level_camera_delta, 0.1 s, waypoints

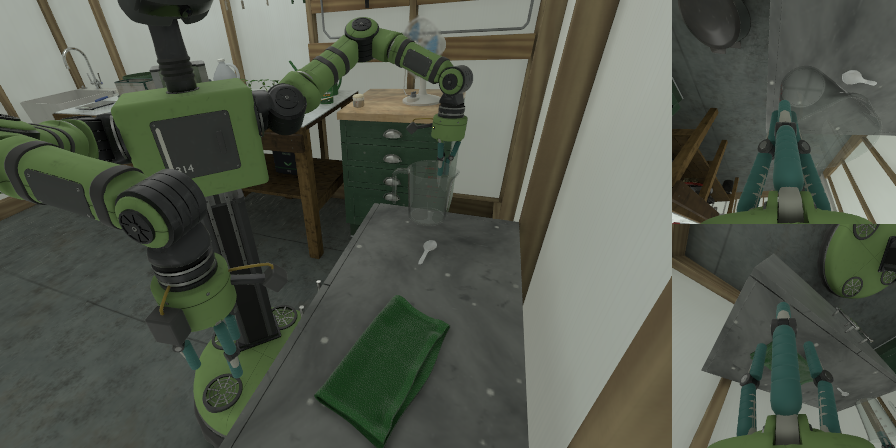R -184 385 292, 0 100 0, -73 0 69, 59. L 263 397 858, -6 100 -6, 21 -4 -98, 6. Camera 540, -4 54 84, 100 7 0

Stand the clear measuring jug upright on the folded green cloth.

R500500501500500500500 L500482500500500500498
